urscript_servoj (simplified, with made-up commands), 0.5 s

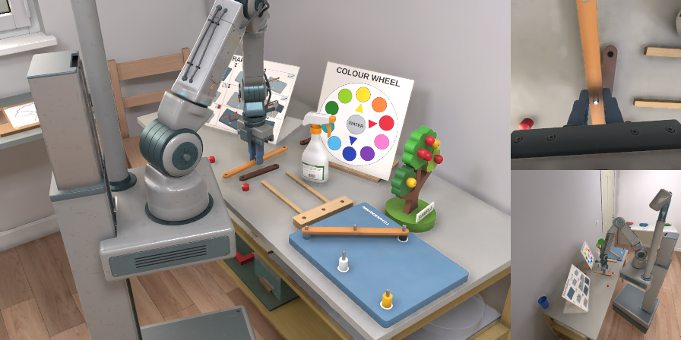R joints -25 33 26 129 -36 24 54, 322 279 43, 0 0 -100, 44 -90 0, 20. Torso joints 448. Camera 1 -1087 852, 19 83 -52, 97 -25 -4
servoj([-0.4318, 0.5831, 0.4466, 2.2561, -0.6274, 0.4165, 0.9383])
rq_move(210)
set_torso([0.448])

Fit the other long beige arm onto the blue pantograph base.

servoj([-0.0952, 0.4750, 0.5802, 2.4224, -0.6979, 0.4016, 0.4566])
rq_move(255)
